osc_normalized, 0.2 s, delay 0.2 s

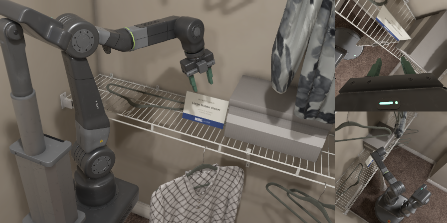R 387 -269 1283, 24 -23 -94, 68 -65 34, 55. Camera -620 -529 1813, 79 30 -54, 39 -92 6

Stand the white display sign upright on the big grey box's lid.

[0.119, 0.095, -0.051, -0.087, 0.154, 0.142, 0.00]
